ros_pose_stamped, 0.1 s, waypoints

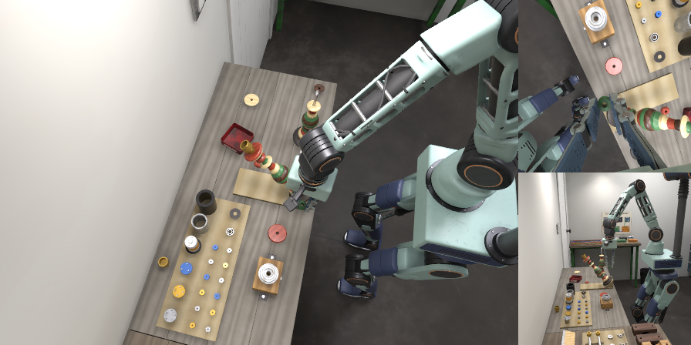R 396 128 214, 0 1 -100, 99 -13 0, 21. Base. Camera 443 466 1077, 9 -42 -91, -97 -23 1
pose: {position: {x: 0.3963, y: 0.1280, z: 0.2144}, orientation: {x: -0.753, y: -0.658, z: -0.002, w: 0.004}}
gripper: {position: 0.0205}
base: {forward: 0.0000, left: 0.0000, turn_left: 0.000}

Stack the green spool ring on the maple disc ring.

pose: {position: {x: 0.3963, y: 0.0575, z: 0.2382}, orientation: {x: -0.753, y: -0.658, z: 0.001, w: 0.002}}
gripper: {position: 0.0093}
base: {forward: -0.0001, left: 0.0004, turn_left: 0.001}
